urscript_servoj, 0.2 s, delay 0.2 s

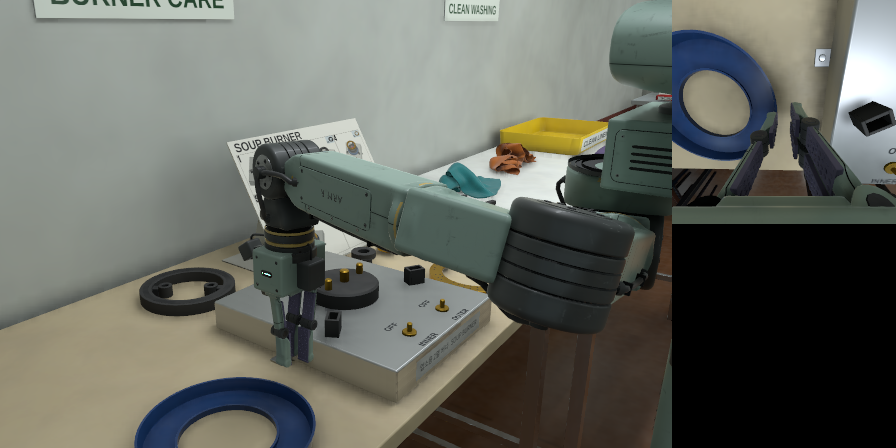R joints -102 104 81 117 75 92 -16, 541 289 70, 0 3 -100, 0 -100 -3, 16. Torso joints 589. Base. Camera 43 810 479, 60 -74 -31, -78 -62 -1
servoj([-1.7847, 1.8134, 1.4206, 2.0421, 1.3171, 1.6020, -0.2730])
rq_move(221)
set_torso([0.589])
set_base([0.000, 0.000, 0.0000])

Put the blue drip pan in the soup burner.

servoj([-1.7919, 1.7903, 1.4713, 2.0353, 1.3702, 1.5747, -0.2725])
set_base([0.000, 0.000, 0.0002])
